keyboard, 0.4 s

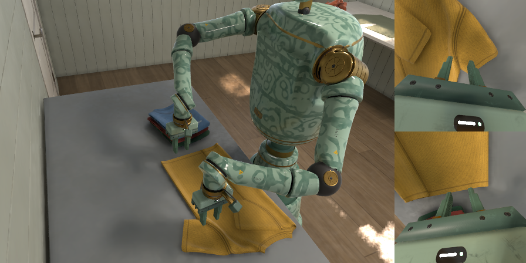R -25 776 915, -2 100 -1, -87 -2 -49, 38. L 76 777 593, -1 100 0, -88 -1 -48, 36. Base. Camera 1641, 3 60 80, 100 -5 0

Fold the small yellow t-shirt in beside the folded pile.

R> a32 f3 s19 i1 l1 L> a48 f3 s27 i1 l1
